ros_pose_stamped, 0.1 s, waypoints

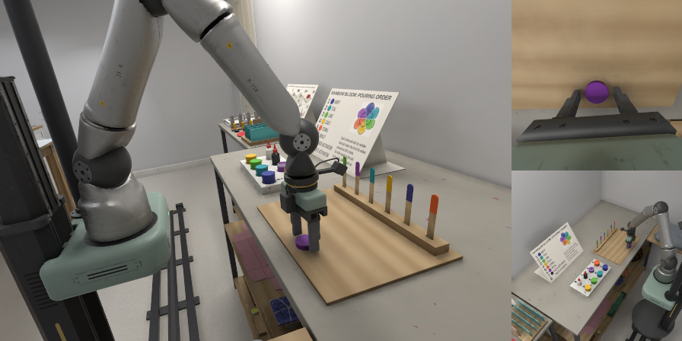R 432 -188 27, 0 0 -100, 7 -100 0, 62. Base. Camera 208 -686 383, 24 91 -33, 95 -29 -11
pose: {position: {x: 0.4316, y: -0.1881, z: 0.0265}, orientation: {x: 0.999, y: 0.033, z: 0.000, w: 0.001}}
gripper: {position: 0.0624}
base: {forward: 0.0000, left: 0.0000, turn_left: 0.000}

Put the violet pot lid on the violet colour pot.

pose: {position: {x: 0.4315, y: -0.1882, z: 0.0238}, orientation: {x: 0.999, y: 0.034, z: -0.002, w: 0.002}}
base: {forward: 0.0000, left: 0.0001, turn_left: 0.000}
